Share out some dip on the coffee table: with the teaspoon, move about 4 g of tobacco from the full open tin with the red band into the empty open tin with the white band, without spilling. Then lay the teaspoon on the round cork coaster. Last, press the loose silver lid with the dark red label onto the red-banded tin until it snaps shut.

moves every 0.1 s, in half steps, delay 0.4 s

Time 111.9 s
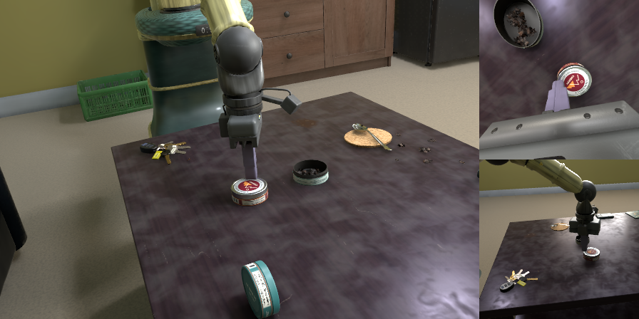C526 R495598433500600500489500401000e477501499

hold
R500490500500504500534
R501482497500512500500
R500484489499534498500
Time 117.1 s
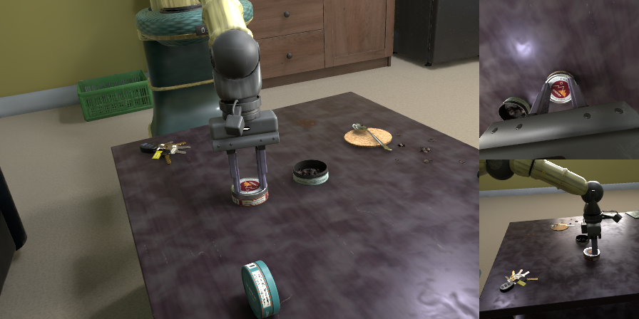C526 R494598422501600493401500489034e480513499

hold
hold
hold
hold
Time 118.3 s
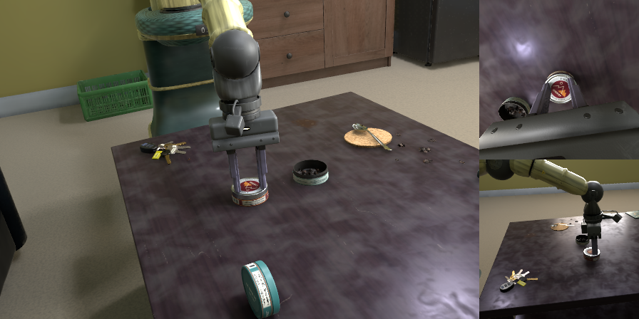C526 R494598422501600493401500489034e480513499

hold
hold
hold
hold
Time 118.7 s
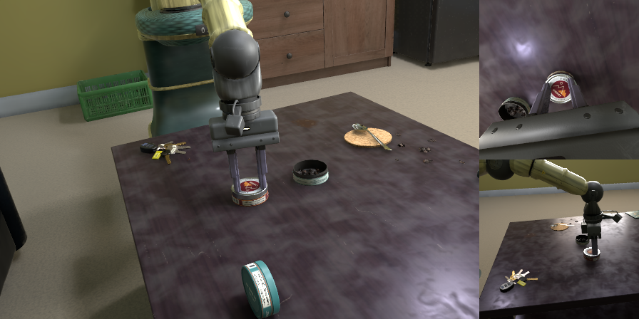C526 R494598422501600493401500489034e480513499

hold
hold
hold
hold
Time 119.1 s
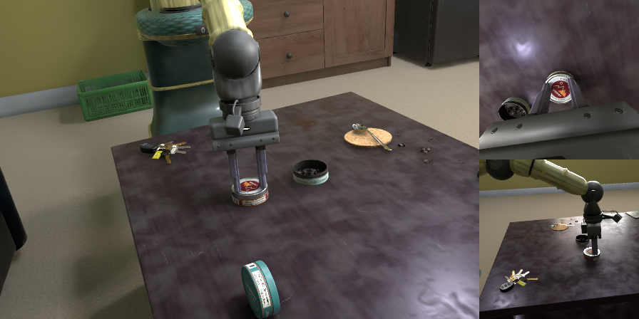C526 R494598422501600493401500489034e480513499

hold
hold
hold
R497520508
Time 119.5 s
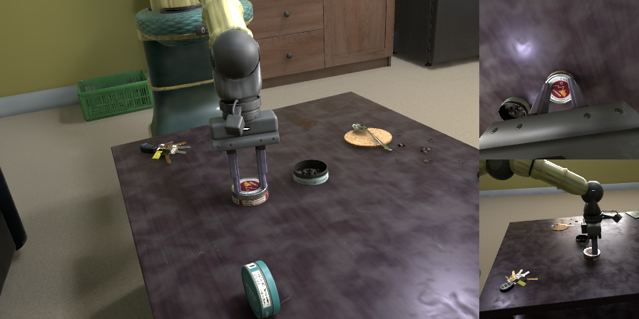C526 R494598422501600493401500489034e480513499

R498510510500500500540
R495496515498500501540
R497484514496498500540
R499482509488498498526
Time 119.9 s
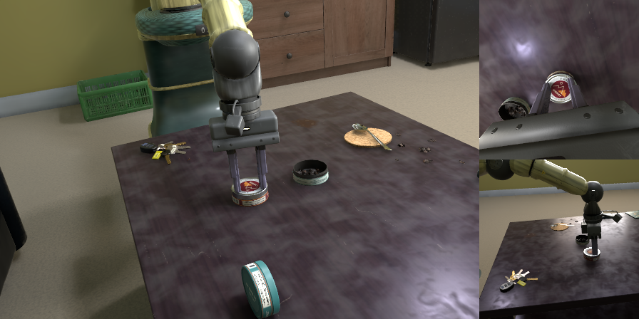C526 R494598422501600492401500489034e480513499

R500488504482500499500
R500496504480500498500
R500498504480500498500
R500500504480500498500
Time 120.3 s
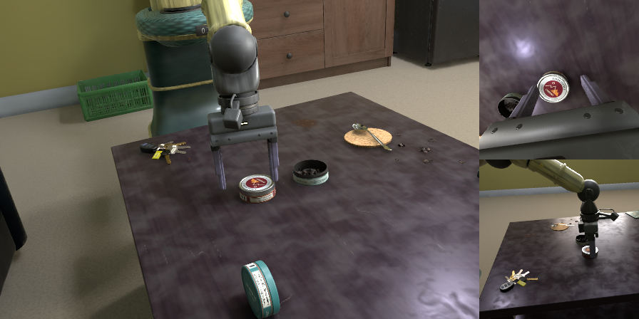C526 R494596425501599490401500488089e481504500

R501504502480500498500
R499516498486500497500
R500530496493500499500
R499532494
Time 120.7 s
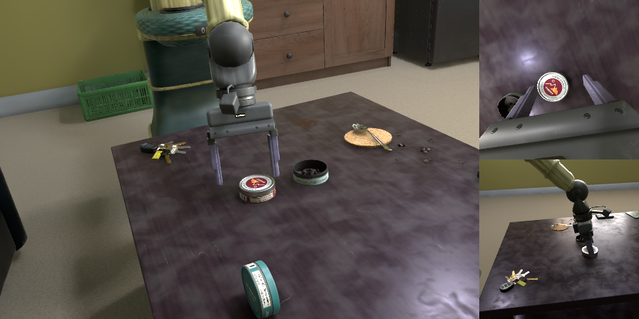C526 R494595425503597477401500488089e483492502

R498534496
R497538499
R496540500502502506460
R494538501501502508460
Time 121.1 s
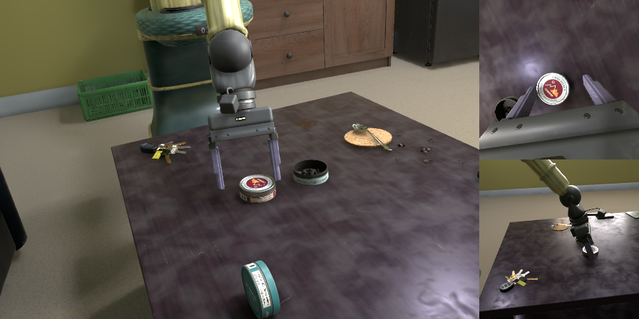C526 R494597425505594466401501488089e483490503

R489538505502502510460
R489542509504500509460
R498542510506500508460
R500542511506500508475
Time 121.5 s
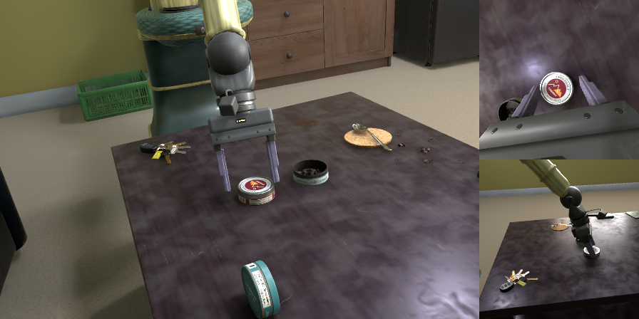C526 R496597423508593464401504488065e481491502

hold
hold
R502542510507500501500
hold
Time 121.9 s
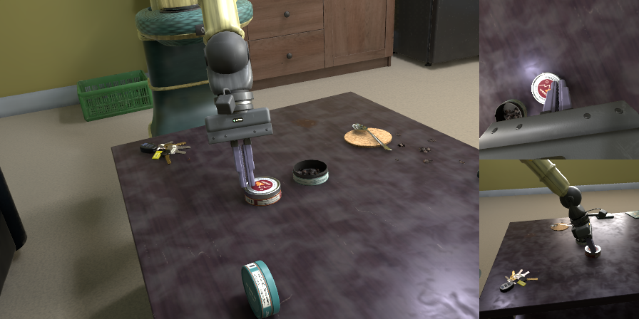C526 R493597423506593463401502489003e481491502

hold
hold
hold
hold
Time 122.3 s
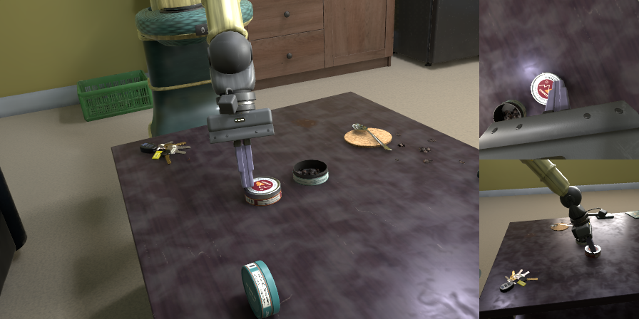C526 R493597423504593463401499489000e483491503

hold
hold
R502542510
hold
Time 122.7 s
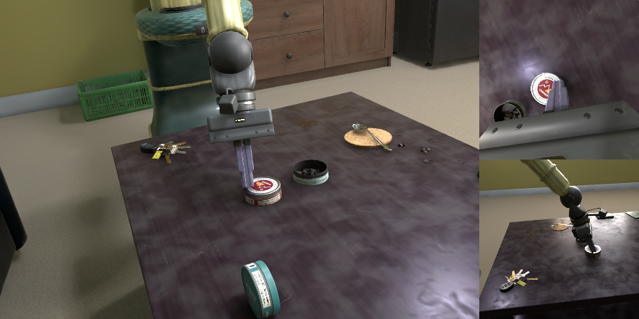C526 R494597423504593463401499489000e483491503

hold
hold
hold
hold
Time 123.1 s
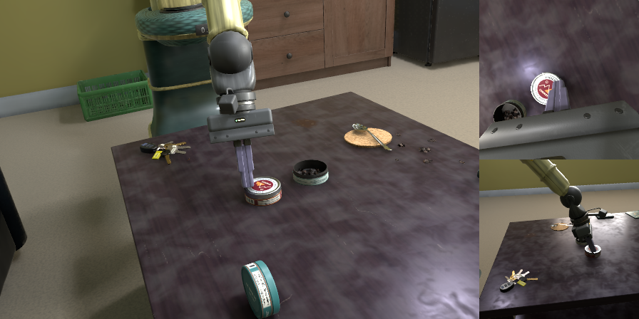C526 R494597423504593463401499489000e483491503

hold
hold
hold
hold
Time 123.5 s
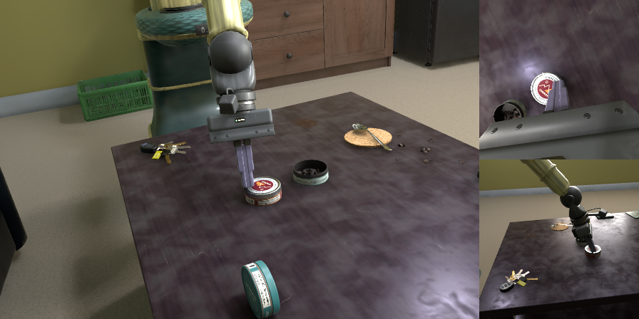C526 R494597423504593463401499489000e483491503

hold
hold
R502542510
hold
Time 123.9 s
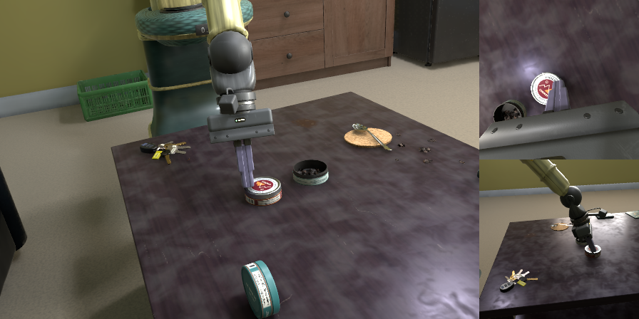C526 R494597423504593463401499489000e483491503

hold
hold
hold
hold
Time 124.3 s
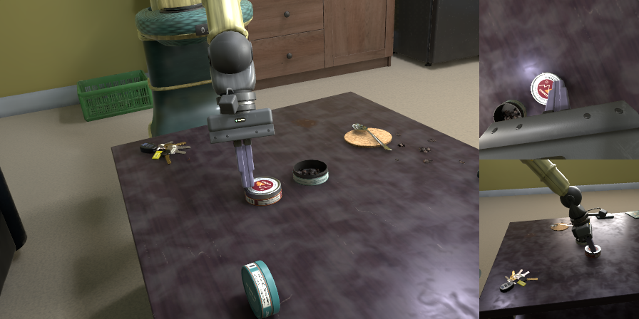C526 R494597423504593463401499489000e483491503

hold
hold
hold
hold
